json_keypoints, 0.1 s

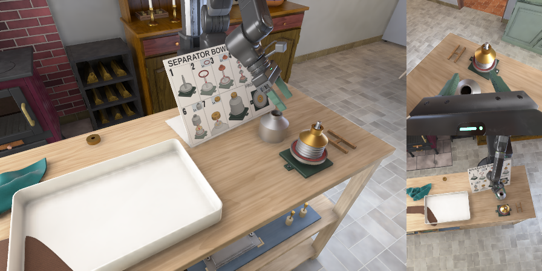R 650 -87 171, 59 41 -70, 57 -82 1, 72. Base. Camera 1106 -614 574, -68 36 -64, 47 88 0
{"arm": {"points": [579.7, -135.7, 255.1, 623.7, -49.0, 170.9, 676.7, -124.7, 171.4]}, "base": [0.0, 0.0, 0.000]}

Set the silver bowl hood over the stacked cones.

{"arm": {"points": [551.4, -142.7, 247.8, 585.5, -53.5, 161.7, 644.9, -124.2, 161.5]}, "base": [0.1, 0.2, 0.000]}
